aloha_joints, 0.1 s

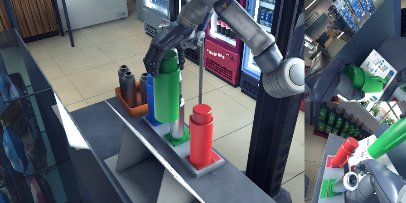R joints 68 25 -86 112 42 -77 -24, 405 -97 212, 0 0 -100, 59 80 0, 65, tips 15 7 124, 21 88 125, 3 87 125, -12 84 122, -28 86 110. L joints 11 64 -44 93 38 -100 26, 535 20 425, 0 0 -100, -91 40 0, 69, tips 15 -4 125, 21 -88 125, 4 -88 125, -13 -83 122, -28 -84 109. Torso joints 797. Base. Camera 1020 658 844, -46 -69 -55, -81 59 -6
[0.194, 1.125, -0.773, 1.628, 0.660, -1.737, 0.449, 0.72, 0.015, -0.004, 0.125, 0.021, -0.088, 0.125, 0.004, -0.088, 0.125, -0.013, -0.083, 0.122, -0.028, -0.084, 0.109, 1.183, 0.443, -1.505, 1.949, 0.738, -1.344, -0.417, 0.68, 0.015, 0.007, 0.124, 0.021, 0.088, 0.125, 0.003, 0.087, 0.125, -0.012, 0.084, 0.122, -0.028, 0.086, 0.110, 0.797, 0.000, 0.000, 0.000]

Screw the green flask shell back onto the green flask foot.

[0.193, 1.126, -0.773, 1.628, 0.660, -1.737, 0.449, 0.56, 0.015, -0.022, 0.124, 0.020, -0.077, 0.125, 0.005, -0.081, 0.125, -0.013, -0.083, 0.122, -0.028, -0.084, 0.109, 1.095, 0.486, -1.381, 2.057, 0.696, -1.451, -0.209, 0.81, 0.015, 0.000, 0.124, 0.021, 0.093, 0.125, 0.003, 0.094, 0.125, -0.012, 0.094, 0.122, -0.028, 0.094, 0.108, 0.797, 0.000, 0.000, 0.000]
